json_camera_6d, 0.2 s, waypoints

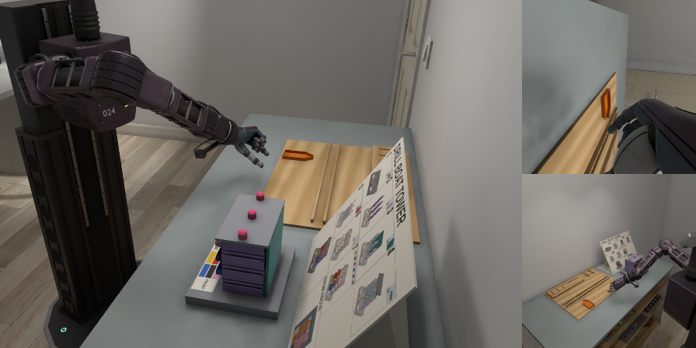R 5 -42 1196, 73 67 17, 22 -46 86, 37, tips 12 5 104, 13 74 105, 6 36 62, -8 34 55, -18 33 50. Base. Camera 1419, 1 -88 -47
{"arm": {"position": [0.005, -0.042, 1.196], "rotation": [-0.650, 0.588, 0.481, 0.222, -0.459, 0.860], "gripper": 0.037, "thumb": [0.012, 0.005, 0.104], "index": [0.013, 0.074, 0.105], "middle": [0.006, 0.036, 0.062], "ring": [-0.008, 0.034, 0.055], "little": [-0.018, 0.033, 0.050]}, "base": [0.000, 0.000, 0.000]}

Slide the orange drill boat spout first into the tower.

{"arm": {"position": [0.018, -0.060, 1.238], "rotation": [-0.630, 0.603, 0.489, 0.214, -0.470, 0.856], "gripper": 0.038, "thumb": [0.012, 0.005, 0.104], "index": [0.013, 0.074, 0.105], "middle": [0.006, 0.037, 0.061], "ring": [-0.008, 0.034, 0.055], "little": [-0.018, 0.033, 0.049]}, "base": [0.000, -0.001, 0.000]}
